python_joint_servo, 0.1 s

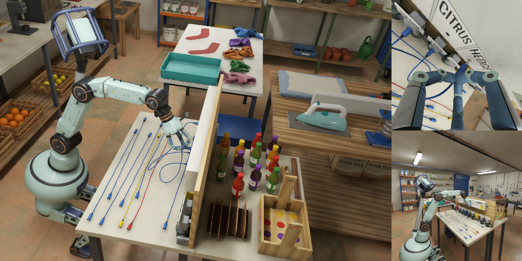R joints 11 6 69 1 57 62, 624 -110 228, 55 -13 -83, 22 -93 29, 0, tips 0 -9 133, 6 2 129, -5 7 134. Torso joints 30. Base. Camera 792 -1214 1165, -9 79 -60, 98 17 8
arm.servo_j([0.196, 0.105, 1.198, 0.018, 1.003, 1.074])
arm.gripper.move(0.000)
arm.move_thumb(0.000, -0.009, 0.133)
arm.move_index(0.006, 0.002, 0.129)
arm.move_middle(-0.005, 0.007, 0.134)
torso.move(0.030)
base.move(0.000, 0.000, 0.000)

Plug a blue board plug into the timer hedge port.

arm.servo_j([0.187, 0.137, 1.148, 0.001, 1.025, 1.088])
arm.move_thumb(0.000, 0.003, 0.123)
arm.move_index(-0.005, -0.003, 0.121)
arm.move_middle(0.011, -0.006, 0.118)
